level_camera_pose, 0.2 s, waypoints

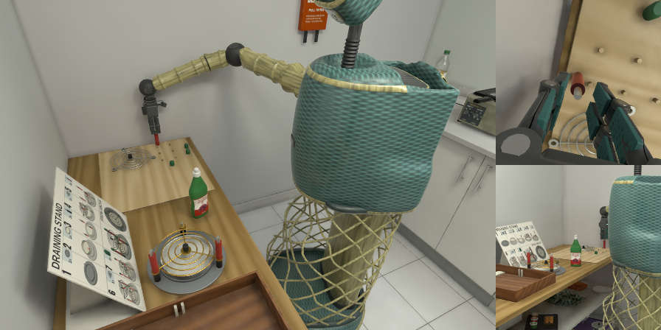R -494 736 1477, 1 100 0, 38 0 -92, 35. Base. Camera 845, 1 55 84, 100 -2 0
R377684619501600500538500408035 B500500500

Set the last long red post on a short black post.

R377694619501600500538500408035 B500500499
